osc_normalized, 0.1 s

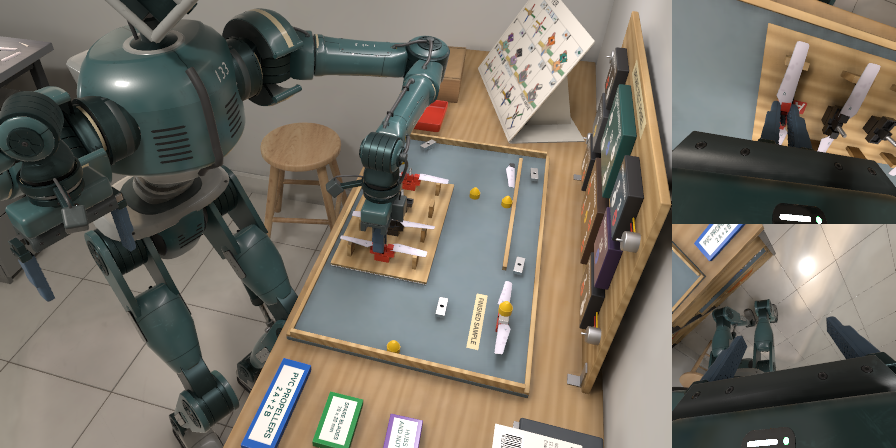R 280 -302 1059, 0 0 -100, 4 -100 0, 110. L 380 180 831, -1 1 -100, -44 90 1, 11. Base. Camera 910 -468 1589, -54 54 -65, 73 69 -3

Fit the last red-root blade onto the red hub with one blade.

[0.000, 0.000, 0.000, 0.000, 0.000, 0.000, -1.00, -0.001, 0.011, -0.002, 0.000, 0.000, 0.000, 1.00, 0.000, 0.000, 0.000]
